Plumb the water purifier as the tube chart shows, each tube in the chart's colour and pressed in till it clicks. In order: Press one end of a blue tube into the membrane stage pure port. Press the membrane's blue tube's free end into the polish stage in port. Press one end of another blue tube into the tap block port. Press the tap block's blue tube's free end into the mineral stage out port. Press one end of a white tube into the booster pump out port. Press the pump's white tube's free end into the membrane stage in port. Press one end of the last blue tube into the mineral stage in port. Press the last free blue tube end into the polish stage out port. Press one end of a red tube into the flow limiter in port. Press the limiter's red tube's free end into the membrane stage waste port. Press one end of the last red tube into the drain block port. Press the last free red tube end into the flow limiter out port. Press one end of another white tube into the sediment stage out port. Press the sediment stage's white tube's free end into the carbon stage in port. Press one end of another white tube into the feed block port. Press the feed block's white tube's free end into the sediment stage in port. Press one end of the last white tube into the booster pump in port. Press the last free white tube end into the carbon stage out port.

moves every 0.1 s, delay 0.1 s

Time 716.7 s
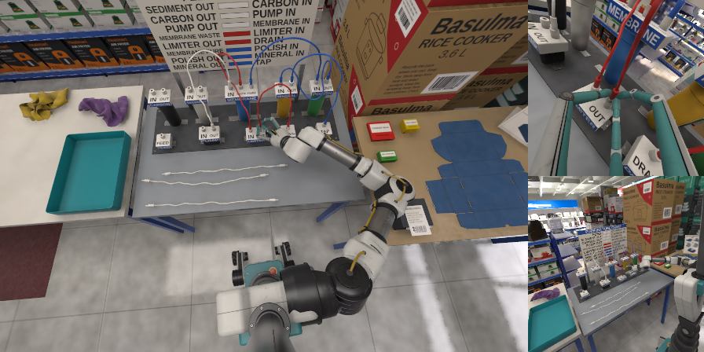C568 R493717400451548573585507552006t500485698i505504697m494504697e606677304

hold
Rt499530487i494481494m510480491
Rt499531487i492480493m511479491
Rt500533485i489478491m514476488
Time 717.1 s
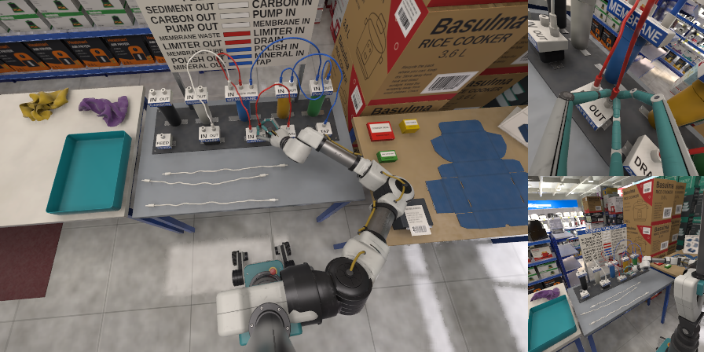C568 R493718400451548573585507552006t500485698i505504697m495504697e606677304

Rt500534484i488477490m515475487
Rm515475488
Rt500543478i480473485m522471482
Ri479472484m524470481
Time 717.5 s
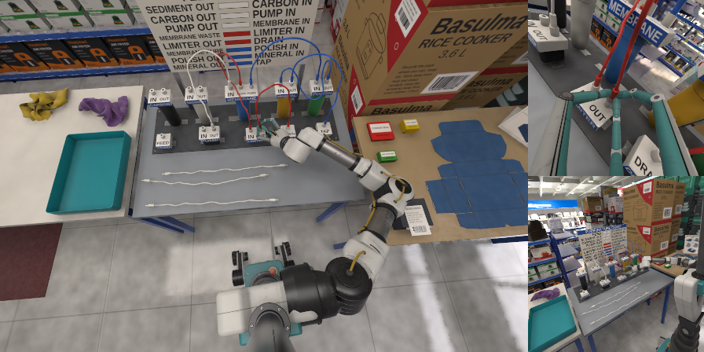C568 R493718400451548573585507552005t500485698i505503697m496504697e606677304

R499502499t500542479m524469481
R500507499
R501511499m523469481
R500514499
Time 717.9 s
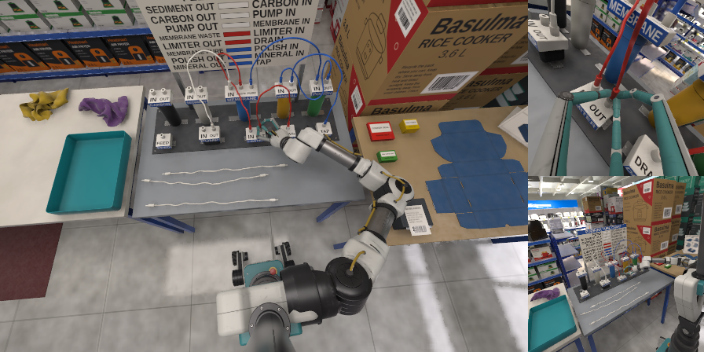C568 R493718400451548573585507553004t500485698i505503697m496504697e606678304

R500515500i480472485m521468481
R500518499
R500518499t500543479i479472485m519470483
Ri477472483m515471485
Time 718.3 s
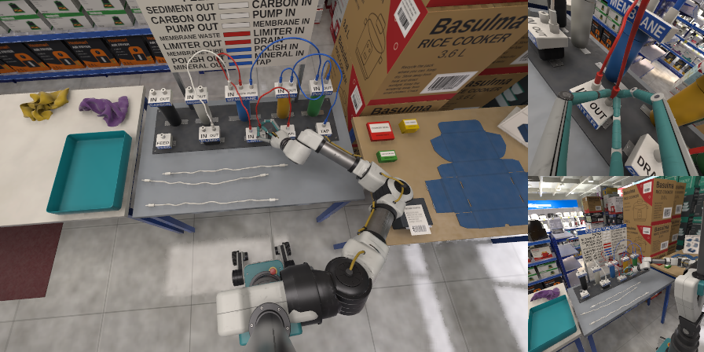C568 R493721401450547573585508553004t500485698i508502697m500502695e606679304

Rt500539483i457479473m530479478
R498509502i454479472m527481480
hold
hold
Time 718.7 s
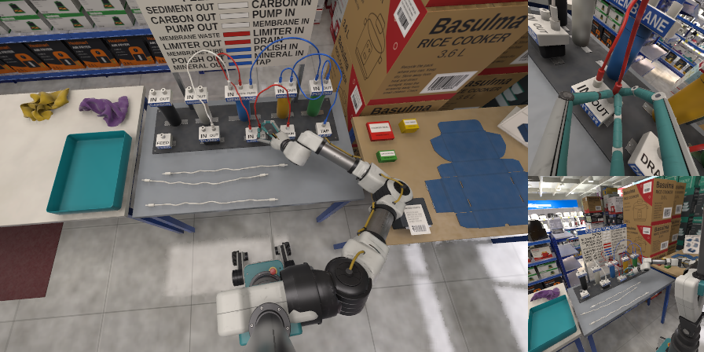C568 R493722401450547573585508553006t500488697i511503698m504502693e606680304

hold
hold
hold
hold
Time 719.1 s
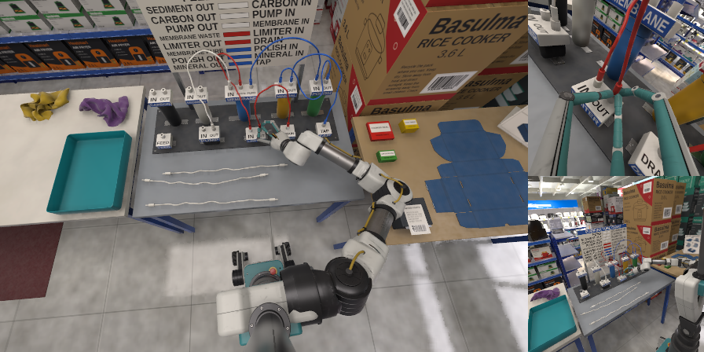C568 R493722401450547573585508553006t500488697i511504698m504503693e606680304

hold
R499504502t500531487i461480478m524482484
R499500502t500513496i483491493m510492494
Rt500499500i500500501m500500501
R499499502t500499500i501500500m499500500
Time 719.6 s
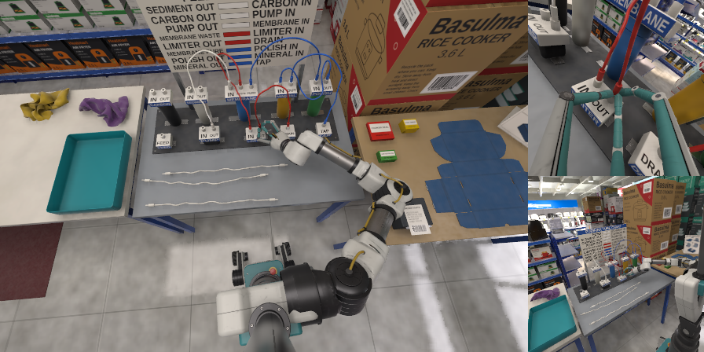C568 R493722400450548573585508553007t500488697i511504699m505503693e606680304

Rt500499500i501500500m498500500
R499498502501500500500
R498491500505499500500
R498483499510498501500i499499499
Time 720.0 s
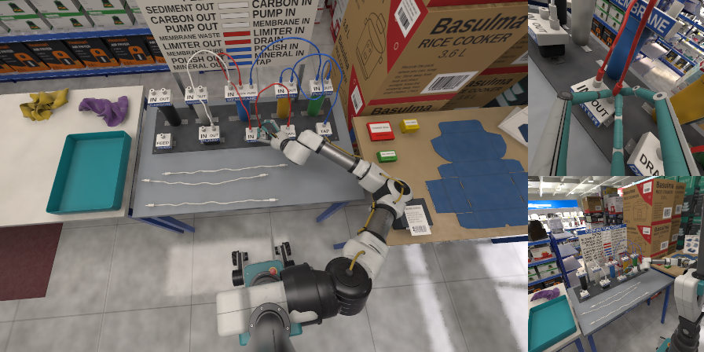C568 R493722400451548572585508553010t500486697i513506699m503504693e606679303

R497476499515498502500
R497473498516498503500
R498481497512498502500i500498499m503497499
R499489498t500503499i500499500
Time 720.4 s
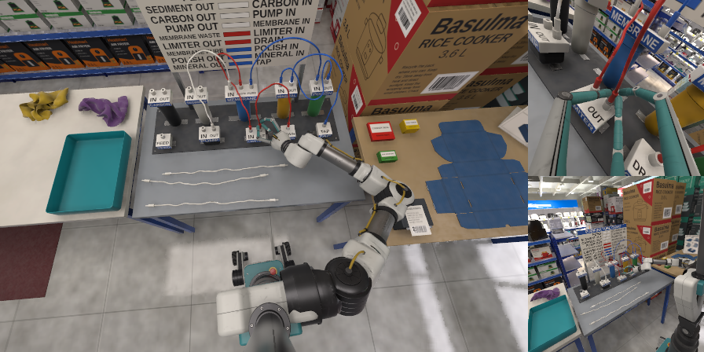C568 R493715400448537577583502555011t500484697i513505698m501506694e608681300

Rt500500501i502502500m496501501
Rt500498502i502504501m488504504
Rm486505505
Rt500498501i501502501m489503504
